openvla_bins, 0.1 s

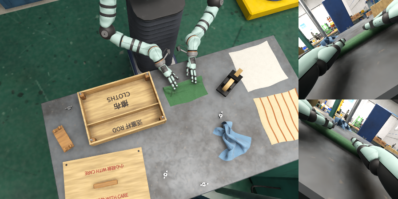R 135 -122 1369, 38 49 79, 30 74 -60, 25, tips 47 88 62, 23 121 81, 4 129 85. L 232 -151 1380, -22 66 71, -31 -74 60, 25, tips 46 -87 62, 22 -120 82, 4 -129 85. Base. Camera 2091, 1 -31 -95

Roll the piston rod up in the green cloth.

127 125 128 128 128 128 78 128 128 128 128 128 128 128 128 128 127 125 128 128 128 128 79 128 128 128 128 128 128 128 128 128 128 128 128
